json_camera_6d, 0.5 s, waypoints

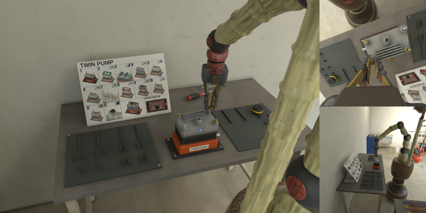R 206 -5 1032, 0 81 59, -100 -2 2, 12. Base. Camera 1582, 0 -81 -59
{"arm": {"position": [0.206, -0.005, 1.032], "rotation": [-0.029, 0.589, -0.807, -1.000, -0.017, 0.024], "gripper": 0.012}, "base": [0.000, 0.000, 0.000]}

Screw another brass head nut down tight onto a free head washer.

{"arm": {"position": [0.206, 0.002, 1.036], "rotation": [-0.029, 0.589, -0.808, -1.000, -0.017, 0.024], "gripper": 0.009}, "base": [0.000, 0.000, 0.000]}
